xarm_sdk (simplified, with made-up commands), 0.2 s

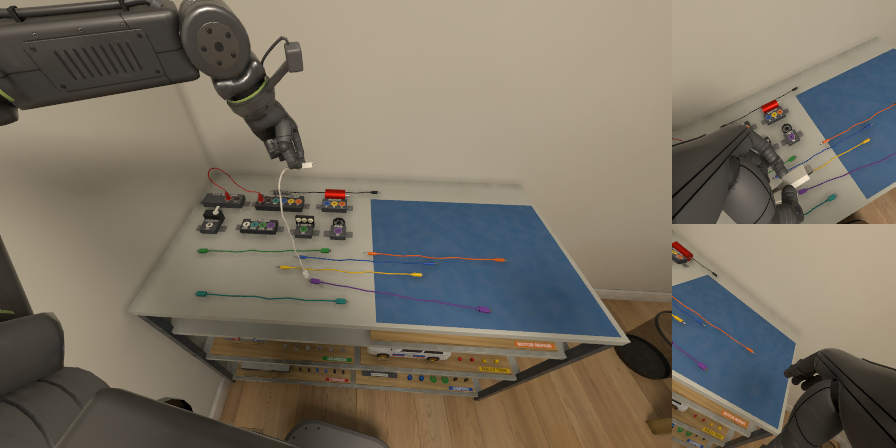R 344 -419 311, 0 0 -100, 100 1 0, 81, tips 13 -10 103, 18 89 104, 3 90 105, -11 90 102, -24 88 86. L 464 161 373, -33 -41 -85, -89 -15 42, 4, tips 15 -27 91, 16 -48 92, 5 -38 53, -8 -36 47, -18 -35 43. Base. Head 14 47. Camera 130 18 621, 66 16 -73, 23 -97 0
right.set_servo_cartesian([343.5, -418.7, 311.2, 179.7, 0.0, 90.5])
right.set_gripper_position(850)
right.move_thumb(12.5, -10.4, 103.3)
right.move_index(17.7, 89.0, 104.3)
right.move_middle(3.3, 89.6, 105.3)
right.move_ring(-10.5, 89.9, 102.2)
right.move_little(-23.7, 87.9, 85.7)
left.set_servo_cartesian([463.6, 161.2, 372.5, 153.5, -18.6, -71.2])
left.set_gripper_position(39)
left.move_thumb(15.2, -27.0, 90.5)
left.move_index(15.6, -48.4, 91.9)
left.move_middle(5.4, -38.1, 53.3)
left.move_ring(-8.1, -36.4, 47.1)
left.move_little(-18.1, -34.9, 43.1)
base.move(0.0, 0.0, 0.0)
head.move(13.6, 46.9)

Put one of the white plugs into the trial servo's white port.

right.set_servo_cartesian([343.5, -418.8, 311.2, 179.7, 0.0, 90.5])
right.move_thumb(12.5, -10.3, 103.3)
right.move_index(17.8, 89.0, 104.3)
right.move_ring(-10.6, 89.9, 102.2)
left.set_servo_cartesian([463.6, 160.9, 372.6, 153.5, -18.6, -71.2])
left.set_gripper_position(6)
left.move_thumb(15.4, -32.0, 88.6)
left.move_index(16.5, -43.3, 88.9)
left.move_middle(5.4, -38.1, 53.5)
left.move_ring(-8.2, -36.5, 46.9)
left.move_little(-17.8, -34.9, 43.4)
